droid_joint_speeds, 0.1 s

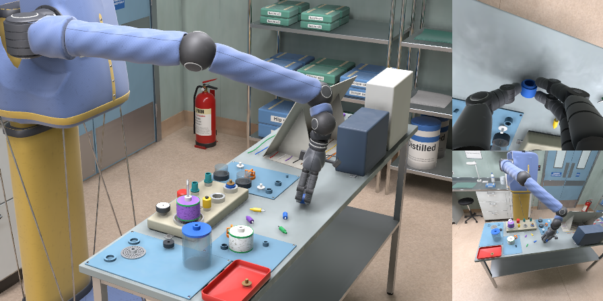R joints 91 -14 -133 40 -69 39 -136, 905 133 -3, -18 -5 -98, 24 -97 1, 25, tips 0 -23 176, 15 24 178, -15 25 178. Torso joints 803. Base. Camera 1767 -1874 1052, -46 80 -38, 86 50 0

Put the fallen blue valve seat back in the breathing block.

[0.19, 0.51, 0.50, 1.03, 0.28, -0.94, 0.53, 0.94, 0.000, 0.013, 0.000, 0.000, -0.015, -0.009, 0.000, -0.019, -0.005, -0.048, 0.000, 0.000, 0.00]
